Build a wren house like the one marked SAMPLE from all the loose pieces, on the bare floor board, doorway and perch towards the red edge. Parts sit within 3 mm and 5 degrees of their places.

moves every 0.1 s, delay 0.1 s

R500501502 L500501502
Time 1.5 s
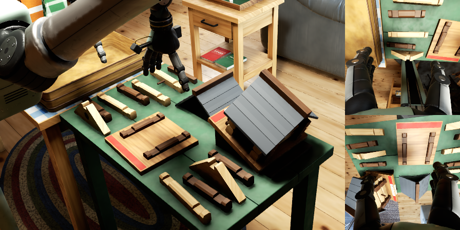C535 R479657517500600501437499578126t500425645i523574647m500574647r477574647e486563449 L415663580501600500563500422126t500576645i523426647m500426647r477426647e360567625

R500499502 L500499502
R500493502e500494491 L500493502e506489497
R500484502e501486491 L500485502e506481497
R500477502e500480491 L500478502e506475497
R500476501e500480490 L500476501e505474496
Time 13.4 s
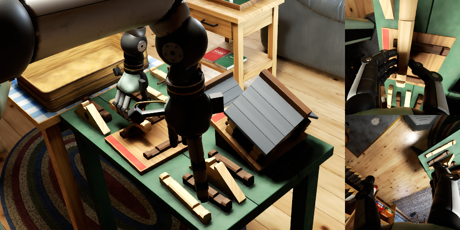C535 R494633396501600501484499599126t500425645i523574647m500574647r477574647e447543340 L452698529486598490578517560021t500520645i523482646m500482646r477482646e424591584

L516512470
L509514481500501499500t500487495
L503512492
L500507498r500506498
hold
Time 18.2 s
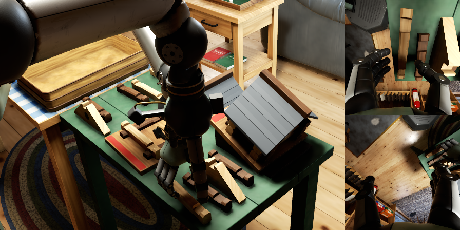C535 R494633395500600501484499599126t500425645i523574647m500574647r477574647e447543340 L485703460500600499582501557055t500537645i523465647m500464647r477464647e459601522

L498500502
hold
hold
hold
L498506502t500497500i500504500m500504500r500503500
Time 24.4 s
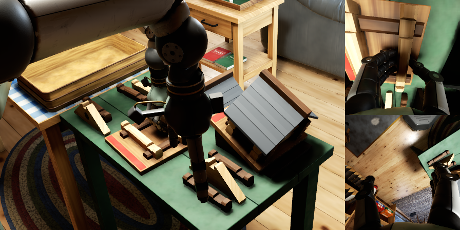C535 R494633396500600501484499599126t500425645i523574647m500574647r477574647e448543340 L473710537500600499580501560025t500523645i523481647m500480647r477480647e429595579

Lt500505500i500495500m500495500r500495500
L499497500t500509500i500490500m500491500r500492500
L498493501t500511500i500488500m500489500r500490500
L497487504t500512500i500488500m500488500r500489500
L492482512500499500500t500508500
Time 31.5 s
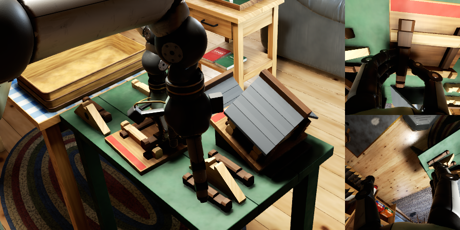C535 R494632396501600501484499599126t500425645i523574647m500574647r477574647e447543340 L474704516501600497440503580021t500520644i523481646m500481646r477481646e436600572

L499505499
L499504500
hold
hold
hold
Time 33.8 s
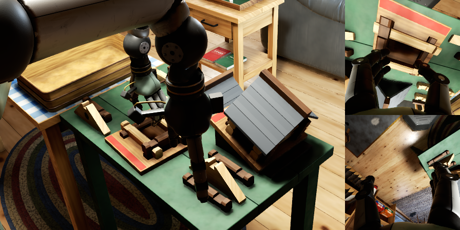C535 R494632396500600501484499599126t500425645i523574647m500574647r477574647e447543340 L459694531503600497417504556055t500537645i523464647m500464647r477465647e416594588

L468499527501481501500
L468499528501481500500
L467498528500481500500
L468498527500481501500
L468499528500481501500
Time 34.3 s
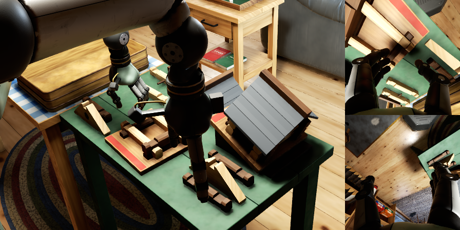C535 R494632396500600501484499599126t500425645i523574647m500574647r477574647e448543340 L443694547503600498403503523055t500538645i523464647m500464647r477465647e393591597

L468499528500481501500
L468499528501481501500
L469499527501481500500
L468499528500481500500
L468500528500481501500
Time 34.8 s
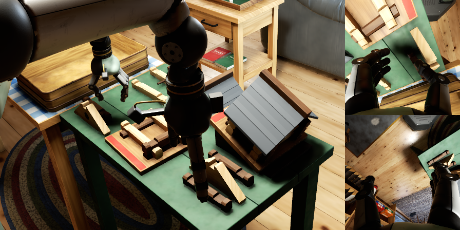C535 R494632396500600501484499599126t500425645i523574647m500574647r477574647e448543340 L426694563502600500401502487055t500538645i523464647m500464647r477465647e369586600

L468501528500481501500
L468503528500480500500e463491491
Re501502501 L468508527500481500500e467494492
L469513526500482501500e475495493
L474516522500484500500e485495496
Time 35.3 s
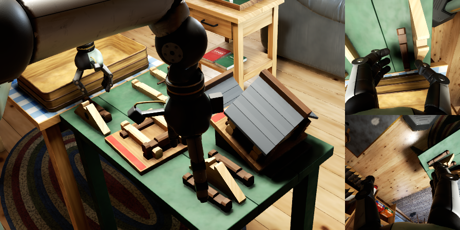C535 R494632396500600501484499599126t500425645i523574647m500574647r477574647e448543340 L410697579501600499412501453055t500538645i523464647m500464647r477465647e351582597

L479517518501487500500e491498498
L484514513501491500500
L491509507500495500500
L495504502
L498500500
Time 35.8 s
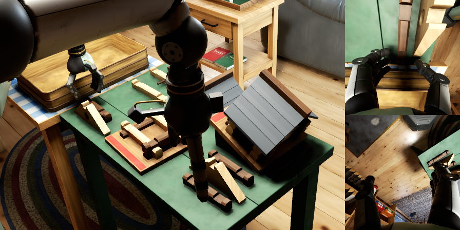C535 R494632396500600501484499599126t500425645i523574647m500574647r477574647e448543341 L402704587501600499422500438055t500538645i523464647m500464647r477465647e348581596

hold
hold
L500505499501500500500t500498500i500502500m500502500r500502500
L500512500501500499500t500494500i500505500m500505500r500505500
L500518500501501499500t500491500i500509500m500508500r500509500
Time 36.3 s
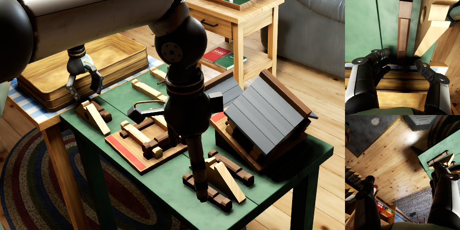C535 R494632396501600501484499599126t500425645i523574647m500574647r477574647e448543340 L402707587501600500422501438052t500536645i523466647m500466647r477466647e350582596

L500519500t500489500i500511500m500511500r500511500
L500516500501500499500t500488500i500512500m500512500r500511500
L499510500i500507500m500508500r500507500
L499504499t500493498i500504499m500503499r500504499
Lt500498500i500501500m500501500r500501500
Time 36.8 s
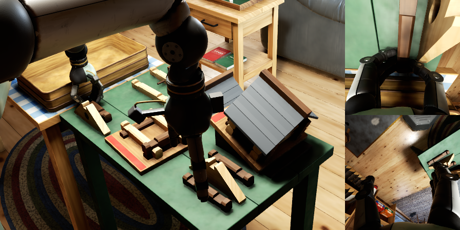C535 R494632396500600501484499599126t500425645i523574647m500574647r477574647e448543340 L403714588502600501421502438026t500522645i523479647m500479646r477479647e355584598

Lt500497500i500504500m500504500r500504500
Lt500493498i500503499m500503499r500503499
L500495499t500485494i500507498m500507498r500507498
L502490500500502500500t500481492i500509497m500509497r500509497
L508484501500505500500t500483493m500508497r500508497
L515481502500508500500t500484494m500509497r500509497
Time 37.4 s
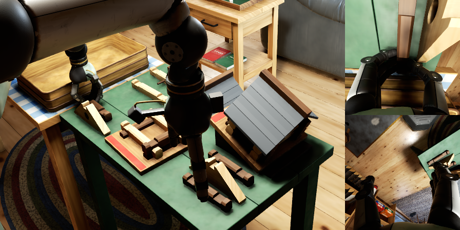C535 R494632396500600501484499599126t500425645i523574647m500574647r477574647e448543340 L403712588502600501420502440021t500519644i523480646m500481646r477481646e353583597

L523481503500512500500t500485494
L529482503500516500500m500508498r500508498
L532484501500518501500
L531487498500518501500t500486495
L530488494500519500500
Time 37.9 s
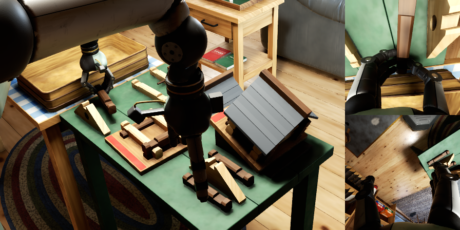C535 R494632396500600501484499599126t500425645i523574647m500574647r477574647e448543341 L418703588502600501407502463021t500519644i523481646m500481646r477481646e361584599

L528488490500519500500
L526488487500519500500
L526489485500519500500
L524490483500519500500
L524491481500519500500t500487495i500508498m500507498r500507498
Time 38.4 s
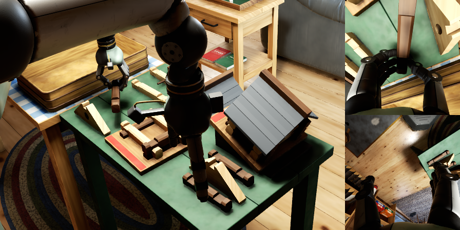C535 R494632396501600501484499599126t500425645i523574647m500574647r477574647e448543340 L432697582502600500400502498021t500519644i523481646m500481646r477481646e372587600

L521493480500519500500
L521494479500519500500
L521495477500519500500e530503499
L521496476500519500500e531502498
L521497477500519500500e531501497
